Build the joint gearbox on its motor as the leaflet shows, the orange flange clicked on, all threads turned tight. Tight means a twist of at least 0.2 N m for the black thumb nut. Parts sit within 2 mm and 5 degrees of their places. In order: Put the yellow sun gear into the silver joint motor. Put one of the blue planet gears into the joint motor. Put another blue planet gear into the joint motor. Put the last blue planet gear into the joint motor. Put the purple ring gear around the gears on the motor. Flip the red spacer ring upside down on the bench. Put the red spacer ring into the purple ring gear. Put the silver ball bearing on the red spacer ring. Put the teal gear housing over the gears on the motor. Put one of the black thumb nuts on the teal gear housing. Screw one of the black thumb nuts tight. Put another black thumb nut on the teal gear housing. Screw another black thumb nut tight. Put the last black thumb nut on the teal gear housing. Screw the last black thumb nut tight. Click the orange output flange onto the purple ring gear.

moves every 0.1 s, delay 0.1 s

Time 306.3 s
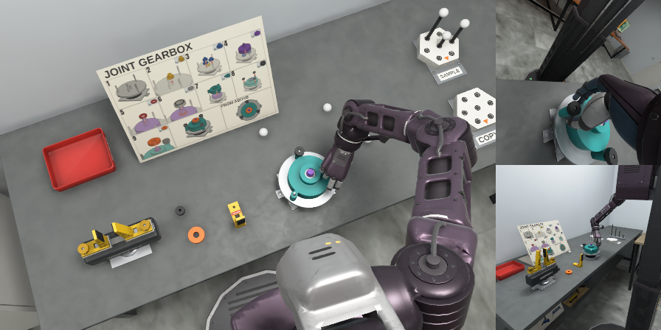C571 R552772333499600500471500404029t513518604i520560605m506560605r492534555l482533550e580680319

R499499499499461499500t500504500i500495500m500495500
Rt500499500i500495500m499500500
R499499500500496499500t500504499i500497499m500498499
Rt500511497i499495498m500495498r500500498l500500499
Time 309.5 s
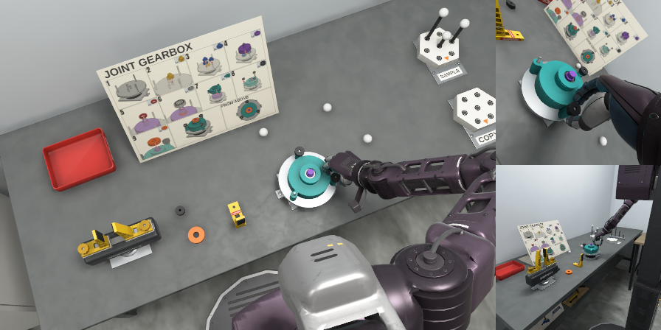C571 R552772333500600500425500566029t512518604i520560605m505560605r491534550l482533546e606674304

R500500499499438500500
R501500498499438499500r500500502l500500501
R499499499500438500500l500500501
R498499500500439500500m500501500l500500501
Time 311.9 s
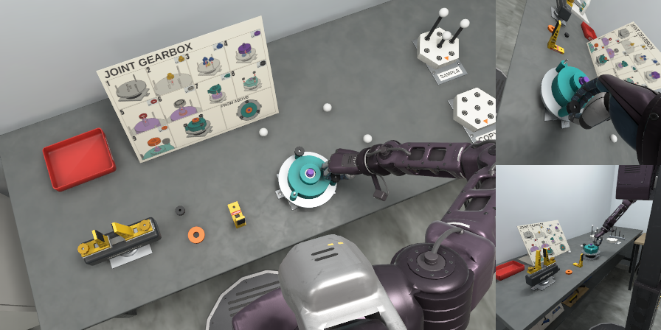C571 R553772334500600500406500535016t511525604i521555605m504553605r492534549l482534544e605674306

R498499499500562500500t507527488i497486495m500489495r500501499l500501499
R498499499500561500500
R497499499500561500500t506521492i497489496m500492496l500501500
R497499499500561500500t501508498i499496499m500497499l500500501
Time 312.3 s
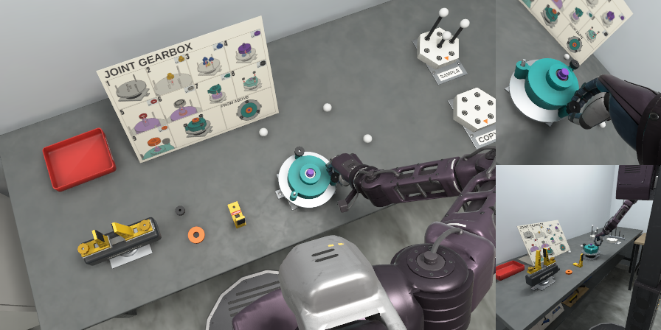C571 R553772333500600500463500593016t511524604i521554605m504553605r492535548l482535543e604677304

R497499499500553500500t499499500i501501500m500501500r500499501e478524502
R497500500500515500500t499497500i501503500m500503500l500499500
R498500500500473499500t500495500i500505500m500505500
R499499500501449500500t502495500i499506500m501506500r500500502l501498502e519478499
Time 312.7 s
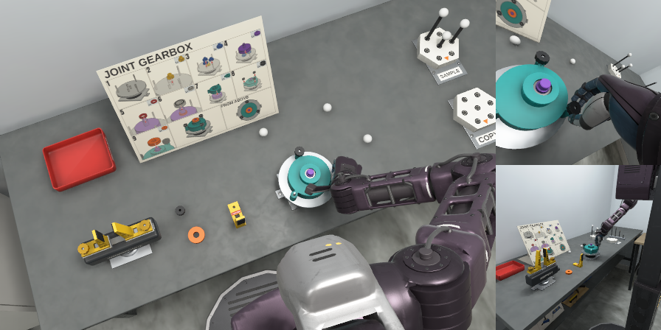C571 R552772333500600500523500597021t509522604i521556605m504555605r492534548l481534543e599685304

R500499499500444500500t503496500i499503500m501505500r500501504
R499499499500442500500t502498500r500500504l501499505
R498499500500443500500t501500500
R498499500500442500500r500500502l500500502
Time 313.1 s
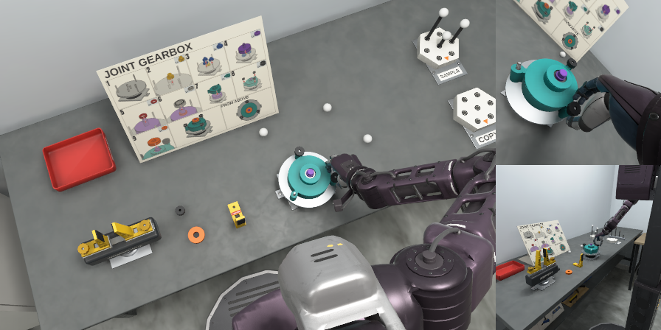C571 R552772333501600500452500588031t512517604i520561605m505561605r492534552l482532546e605677304

R499499499499442500500r500500502l500500501
R500499499499442500500l500500501e494504504
R500499499499442500500r500500502
R501500499499443499500l500500501
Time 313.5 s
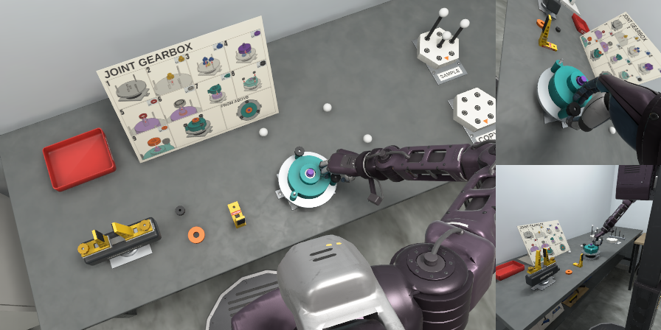C571 R552772334500600501404500527031t512517604i520561605m505561605r492534554l482532549e605674306

R499499500500443500500
R497499500500443500500
R497499500499443500500t500504500i500496500m500496500
R498499500499442499500
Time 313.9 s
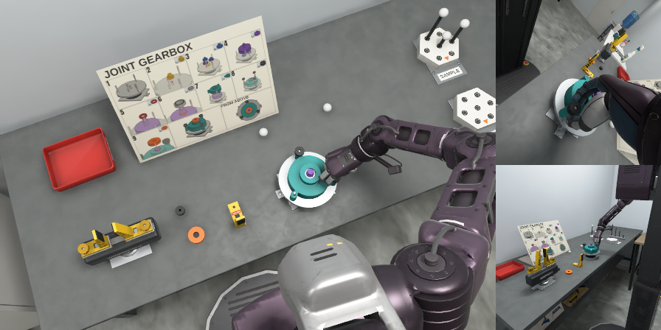C571 R553772333500600501413500450031t512517604i520561605m505561605r492534555l482532549e595678312

R498499500500446499500i500496500m500496500
R498499500500464499500t500503500i500496500m500496500
R499499500500485500500t500503500i500496500m500496500
R499500499500497500500i500501500m500496500
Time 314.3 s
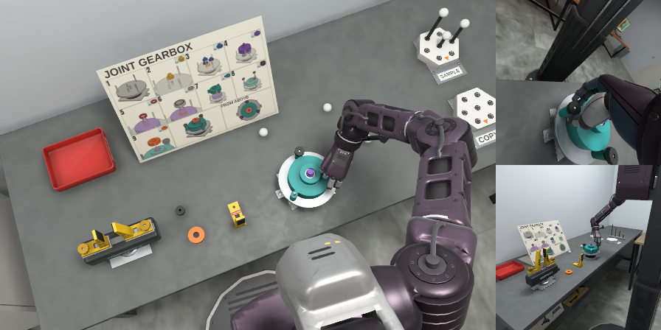C571 R552772333500600500464500407022t512521604i520557605m505556605r492534555l482532549e582680318

R499500499t501504499i499497499m500498499
Rt502515496i498492498m500493497r500500498l500501499
Rt502520494i498490497m500491496l501500498
R499499499500503500500t502518494r500500497
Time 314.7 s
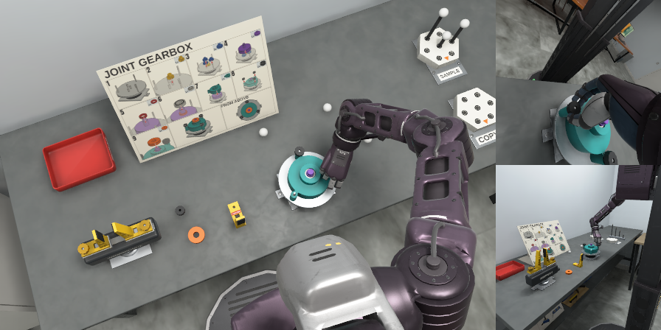C571 R552772333500600500467500406019t513523604i520556605m505555605r492534555l482533549e581681319

R499499499500522500500t502519493i499489497m499490496l501500498
R499500499500543500500t502520493r500500498l500500498
R499500499500554500500r499500498e536493482
R499499499501557500500t502522492i498488496m500489496r499500498l500500498
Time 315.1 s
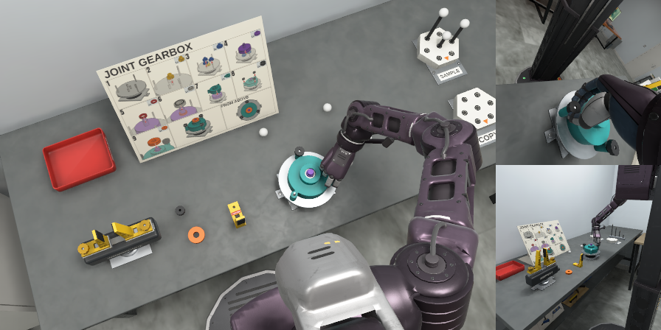C571 R552772334500600500442500419018t513524604i520555605m505554604r492534552l483533547e586680316

R499499499501557500500t503524491r500500498
R499499499500557500500t504526489i498487495m500487494r500500498l500501498
R499500500500557501500t506527489r500501498
R499500500501558501500t508527489i497488496r500501498
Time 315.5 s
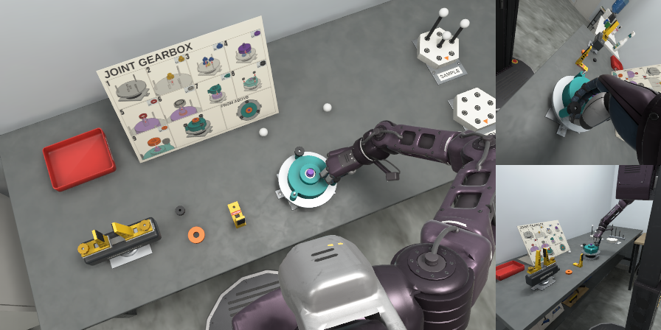C571 R552772333501600500401501484017t509524604i521553605m505554605r492534550l482533545e600677308

R498499501501558500500t510527489m499486494l500501499
R498499502501558500500
R499499502501558500500t514527489r500501499
R500500499500558500500t516527489l500501499
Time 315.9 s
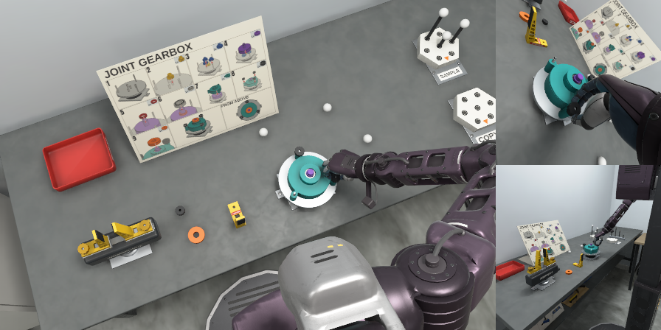C571 R552772334500600500419500559015t504525603i520553605m505553604r492535548l482534543e605673306

R498500496500557500500t517526489i498487495m500492496
R495499495500557500500t511525490i498484495m500491497
R493499496500556499500e479525502
R491499496500553500500e475524505
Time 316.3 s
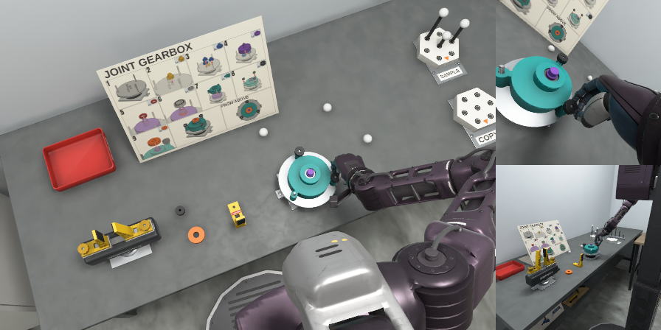C571 R554772334500600500486500599000t505535600i520553605m505543601r492536547l482535542e603679304

R492499496500535500500i497483494m499492496
R492499496500515500500t510512495m499490495
Rm499488495
Rt511512495i496485494
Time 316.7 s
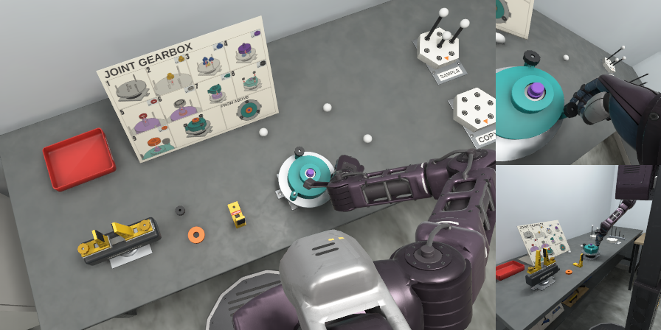C571 R554772334501600500537499593000t504543598i521549605m505547604r492536547l482535542e596686306

Rt511512495i495484494m498486494
Rt510509496i496486495m498489494l500500501
R493499496t508495502i498496498m499498497r500500501l501498502
R493499496t508480506i500508500m499510500r500498506l501497504
Rt507474507i500512500m499514501r500498507l501498506
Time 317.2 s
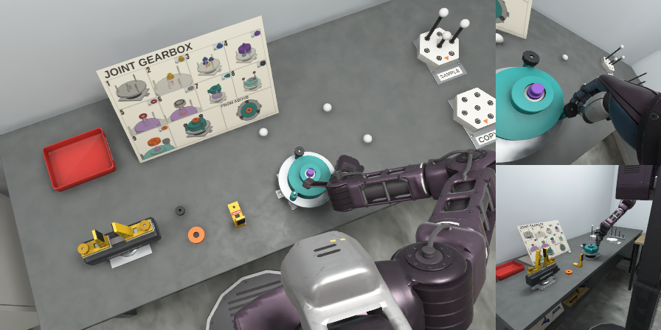C571 R554772334501600501538499593000t504544598i522550606m507548605r492536547l482535543e596686306

Rt508469507i500512500m499511501
Rt511466506i499507499r500500503
Rt512467505i499502500r500500502
Rt512478501l500500501
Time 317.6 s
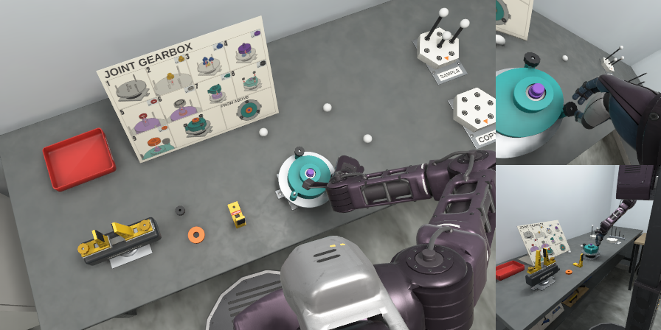C571 R553771333500600500537500593025t507524603i521562605m506561606r492534554l482533549e596685306

Rt501501500
Rt498510500
Rt496511501
Rt498507500
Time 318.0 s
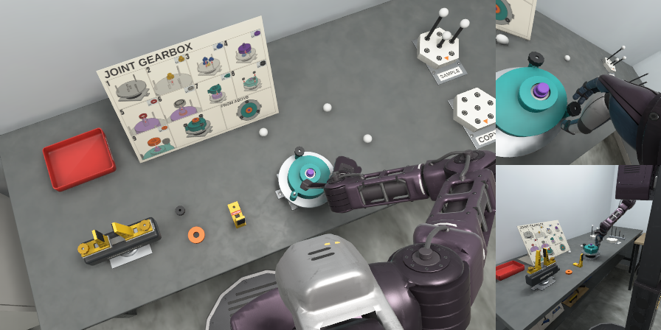C571 R552772333500600500537500593039t515510604i520562606m505561606r492534556l482533550e596686306

hold
hold
R499494500t499497500i500503500m500503500
R499484499
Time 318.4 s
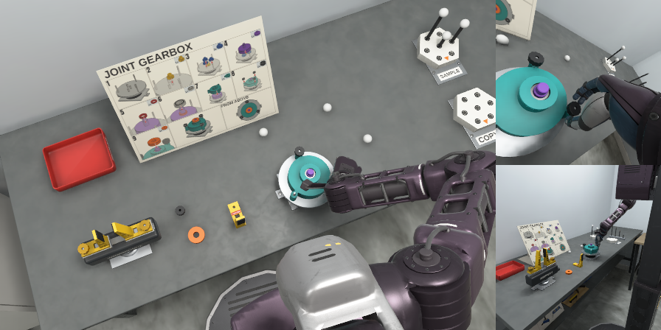C571 R552772333500600500536500593032t513517604i520562606m505561606r492534556l482533550e596686306

R493475499500497500500
R482471498500491500500t500499500
R468475498500485500500
R454484496500483500500e481501514
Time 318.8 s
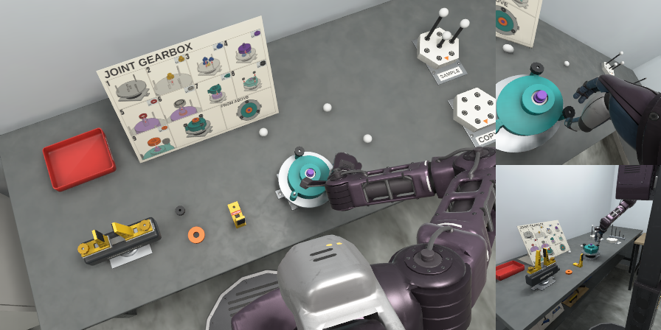C571 R549764333500600500531500595038t512514605i520565606m506564606r492534556l482533550e598682307

R444492495500483500500e469508517
R440497495500484500500e464511516
R440499495500484500500e462512514
R441499495500484500500e460511513
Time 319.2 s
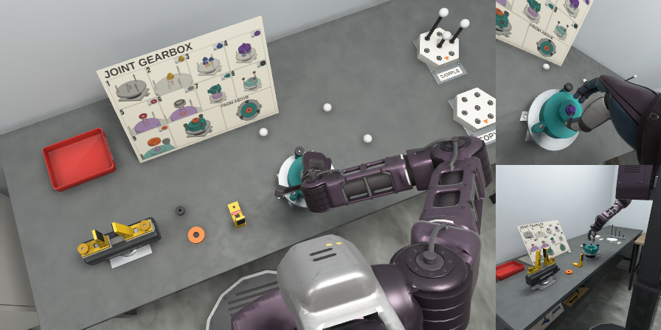C571 R529759331500600500509500600038t512514604i520565606m506564606r492534556l482533550e587685312

R441500494500483500500e459509511
R440500495500483500500e458507509
R441500495500483500500e457505508
R442499495500484500500e457503506
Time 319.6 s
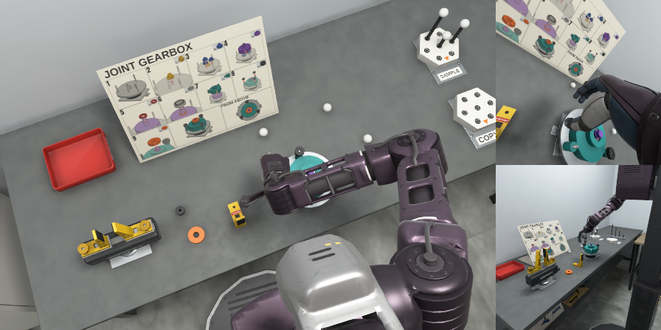C571 R506759329501600500485500599038t512514604i520565606m506564606r492534556l482533550e570689317

R446499495500484500500e461501505
R451499495500483501500e465499503
R459499496500483501500e472497503
R467499496500483500500e479495503
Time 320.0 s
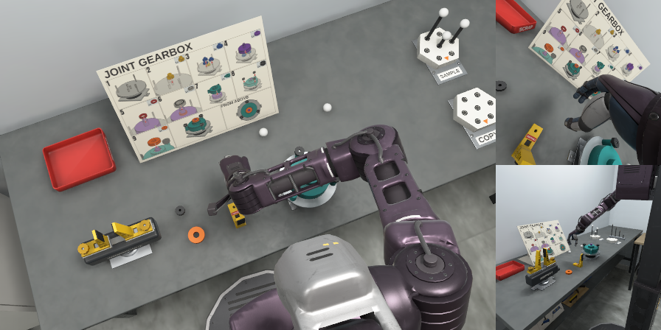C571 R484760327501600500463500593038t512514604i520565606m506564606r492534556l482533550e554689319

R478500497500487500500e486496502
R490499499
R497499499500498501500
hold
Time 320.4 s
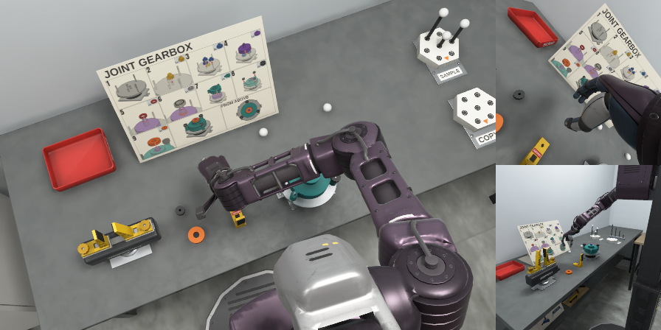C571 R474759326501600500448500585038t512514604i520565606m506564606r492534556l482533550e548688319

hold
hold
hold
R500501499
hold
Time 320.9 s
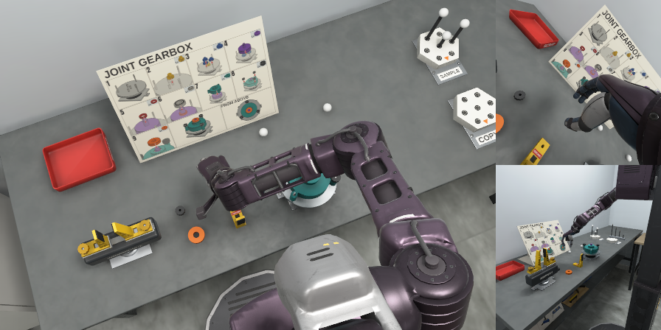C571 R474759326500600500447500585038t512514604i520565606m505564606r492534556l482533550e548688319

hold
hold
B500504500
B498516500
B497532500
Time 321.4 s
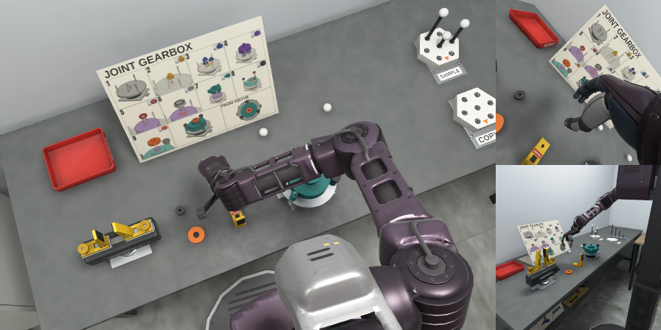C571 R474760326500600500447500585038t512514604i520565606m505564606r492534556l482533550e548688319

B496543500
B495547500
B495541500
B497528500
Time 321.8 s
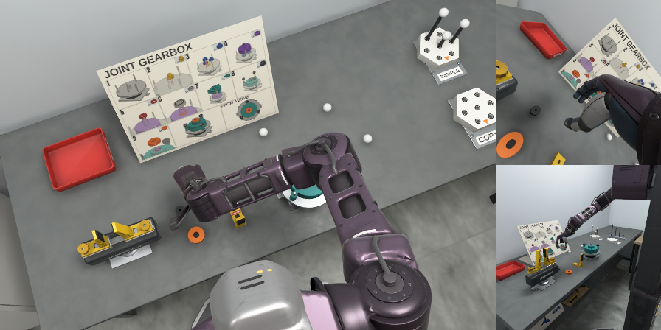C571 R458760319500600500447500585038t512514604i520565606m505564606r492534556l482533550e531688312

hold
hold
hold
hold
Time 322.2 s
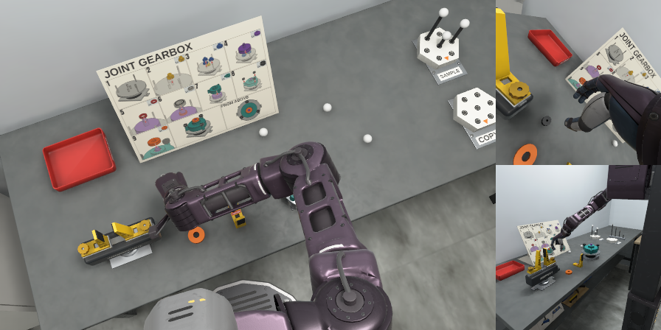C571 R452760316500600500447500585038t512514604i520565606m505564606r492534556l482533550e526688310

hold
hold
hold
hold
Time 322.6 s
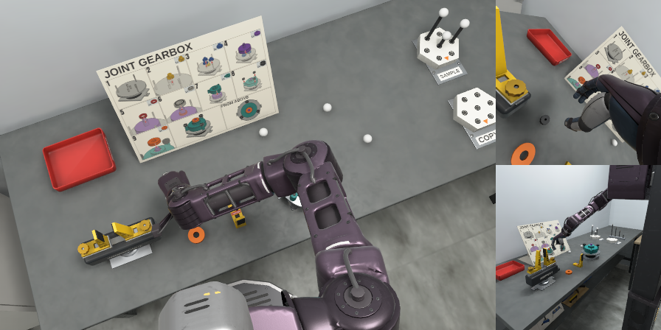C571 R452760317500600500447500585038t512514604i520565606m505564606r492534556l482533550e526688310

hold
hold
hold
R496507496500494500500
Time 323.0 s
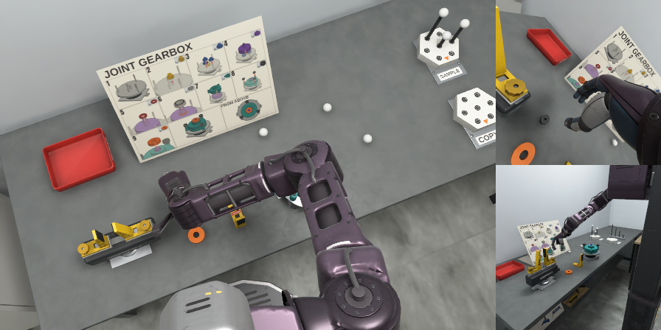C571 R452760317500600500447500585038t512514604i520565606m505564606r492534556l482533550e526688310

R494516495500488500500
R496526495500484500500
R498532498500484500500
R499534499500484500500e494508493
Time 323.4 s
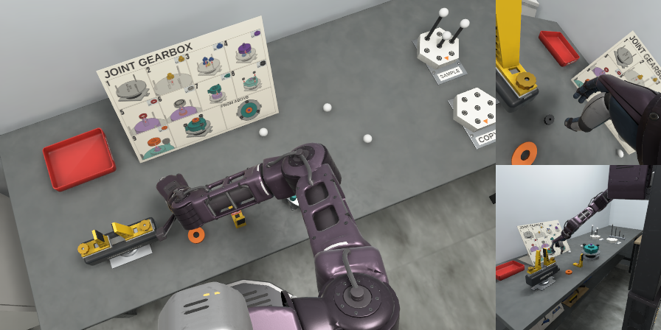C571 R451765316500600500436500577038t512514604i520565606m505564606r492534556l482533550e525690309

R500534499500485500500e492508492
R500529499500489500500e492509492
R500523499500493500500e494510491
R499513499e496507494
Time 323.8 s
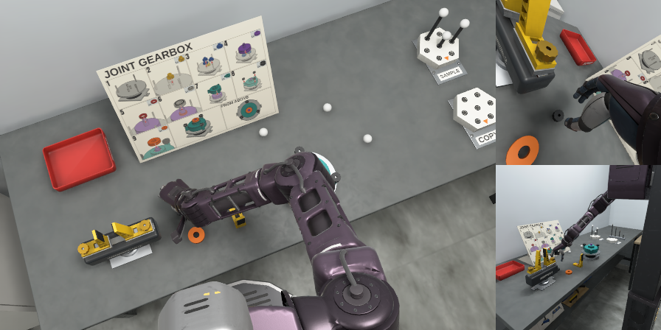C571 R451779316501600500422501563038t512514604i520565606m505564606r492534556l482533550e522693305

Re499502497
hold
hold
hold
R500508499
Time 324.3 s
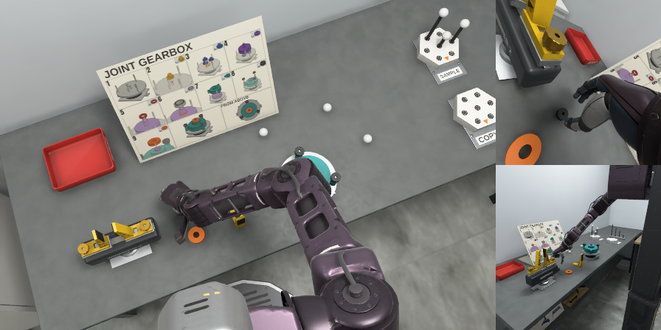C571 R451782316500600500421501561038t512514604i520565606m505564606r492534556l482533550e521695304

R501516499
R501520498
R500520498t500505500i500494500m500494500
R500517499
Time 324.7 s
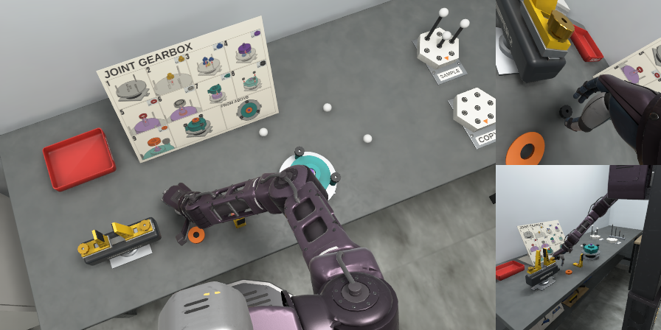C571 R451787315500600499421501561038t512514604i520565606m505564606r492534556l482533550e519698300

R499513499t500505500i500494500m500494500
R500508499t500505500i500494500m500494500
R499504499t500504500i500494500m500494500
Rt500504500i500494500m500494500
